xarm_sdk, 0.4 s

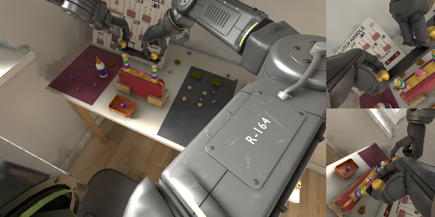R 532 -33 255, 0 -1 -100, -18 98 -1, 18, tips 12 24 104, 20 54 105, 5 55 104, -8 34 53, -18 33 48. L 530 89 255, -1 1 -100, -100 2 1, 17, tips 13 -25 104, 20 -55 105, 5 -54 105, -8 -34 54, -18 -33 48. Base. Camera 149 -220 644, 47 17 -87, 41 -91 4
right.set_servo_cartesian([532.3, -32.5, 254.7, -179.2, -0.2, -169.7])
right.set_gripper_position(190)
right.move_thumb(11.9, 23.8, 103.7)
right.move_index(20.2, 54.2, 105.2)
right.move_middle(5.3, 54.7, 104.4)
right.move_ring(-8.0, 33.5, 52.8)
right.move_little(-17.8, 32.8, 48.2)
left.set_servo_cartesian([529.9, 89.3, 254.7, 179.6, 0.3, -91.4])
left.set_gripper_position(178)
left.move_thumb(13.4, -24.9, 103.7)
left.move_index(19.9, -55.2, 105.1)
left.move_middle(4.8, -53.6, 104.8)
left.move_ring(-8.3, -33.6, 53.6)
left.move_little(-17.6, -32.8, 48.3)
base.move(0.0, 0.0, 0.0)

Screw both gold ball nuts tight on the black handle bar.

right.set_servo_cartesian([529.8, -32.3, 256.0, -179.6, 0.0, -218.6])
right.set_gripper_position(24)
right.move_thumb(14.2, 38.9, 98.7)
right.move_index(18.5, 43.9, 102.2)
right.move_middle(5.3, 49.2, 102.4)
right.move_ring(-7.9, 33.4, 49.9)
right.move_little(-17.2, 32.8, 45.1)
left.set_servo_cartesian([529.2, 90.7, 255.4, 179.7, 0.3, -140.5])
left.set_gripper_position(17)
left.move_thumb(14.0, -38.8, 99.3)
left.move_index(18.8, -45.6, 102.2)
left.move_middle(4.8, -44.8, 101.8)
left.move_ring(-8.3, -33.6, 50.9)
left.move_little(-17.3, -32.8, 45.7)
base.move(0.1, -0.1, 0.0)
